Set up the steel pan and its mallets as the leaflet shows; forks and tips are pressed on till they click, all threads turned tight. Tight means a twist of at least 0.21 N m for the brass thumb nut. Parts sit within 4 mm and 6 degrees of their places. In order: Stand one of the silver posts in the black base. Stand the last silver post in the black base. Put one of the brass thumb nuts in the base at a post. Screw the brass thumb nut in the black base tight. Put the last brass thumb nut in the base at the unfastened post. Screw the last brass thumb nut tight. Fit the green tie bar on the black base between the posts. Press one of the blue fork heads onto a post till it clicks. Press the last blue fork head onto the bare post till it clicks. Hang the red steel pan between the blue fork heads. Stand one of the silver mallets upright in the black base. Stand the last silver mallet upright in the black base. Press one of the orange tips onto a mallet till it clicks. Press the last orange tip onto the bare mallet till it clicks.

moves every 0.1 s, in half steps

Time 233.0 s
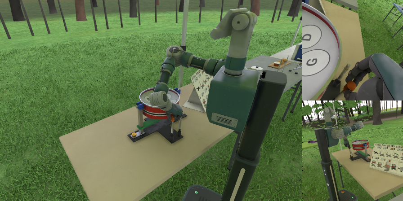C531 R527660465496598522595497530012t515533624i523559625m506559625r490543556l478542550e532584511

R501510496
hold
R500502498
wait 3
R500502498
hold
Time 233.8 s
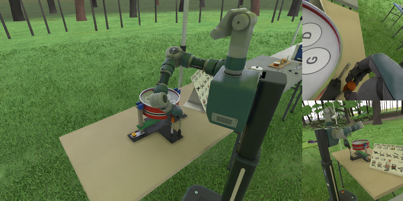C531 R527661465496598522595497530012t515533624i523559625m506559625r490543556l478542550e532585511

R500502498
R500502498
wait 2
R500510498
R500518500499500498500
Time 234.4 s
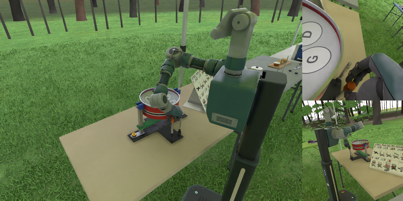C531 R527663465496598522595497530012t515533624i523559625m506559625r490543556l478542550e531586511

R500522500
R500520500
R500518498
R500516498e496504493
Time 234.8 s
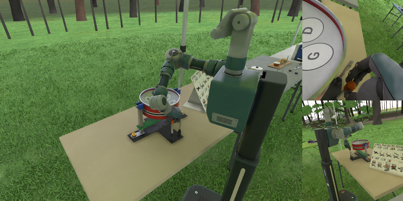C531 R527665465497598521595496530011t515533624i523559625m506559624r490543556l478542550e531588511

R500516498
hold
R500506498
R500500498
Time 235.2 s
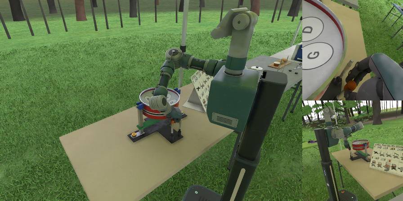C531 R527665465497598521595497530012t515533624i523559624m506559624r490543556l478542550e531587511

R500500498
hold
hold
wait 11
Rt503520493
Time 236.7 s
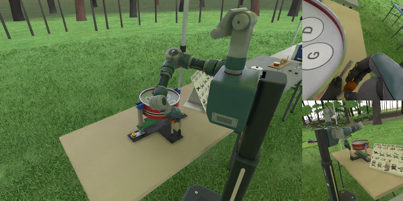C531 R527665465497598521595497530012t514533624i523559625m506559625r490543556l478542550e531587511

hold
hold
hold
hold
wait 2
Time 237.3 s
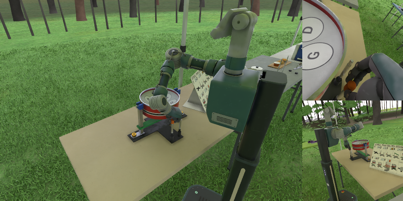C531 R527665465497598521595497530012t515533624i523559625m506559624r490543556l478542550e531587511

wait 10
Rt501512496i499494498m500494497
R500500498t500502500i500499500m500499500
Rt500499500i500501500m500501500
R500498498t500499500i500502500m500502500
R501496496t500499500i500502500m500502500
R501492496t500498500i500503500m500503500
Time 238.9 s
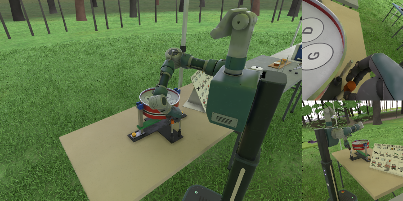C531 R527664465497598521595497530017t515530624i524561625m506562625r490543556l478542550e531587511

R501486494t500493500i500508500m500509500r500499502l500499502
R501474494500502500500t500488500i500513500m500513500r500499504l500499503
R502446492500508500500t500486500i500515501m500515501r500497505l501498506
R500416492500518500500r500499506l501499503e517452515
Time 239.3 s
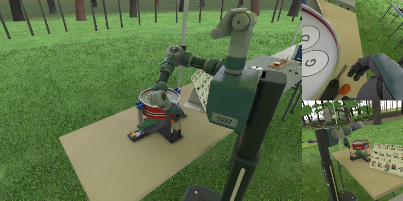C531 R527656464498598521596497526043t515518624i524576625m506576625r490541560l478540555e532584512

R500390494500534500500r500500504e529436524
R499376498498548501500i500502500r500501503l501499503e541434533
R498376508498558501500r500500502e553436542
R495386519496564501500r500500502e562444547
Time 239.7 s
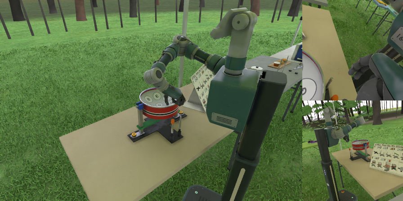C531 R527631465504598519600498491050t515514624i524579626m506579626r490541565l479539558e540570518

R492406531496568501500l500500502e569458553
R490426541496570501500r500499501e573472554
R489446551498570501500e575486554
R488462557498568501500e576496552
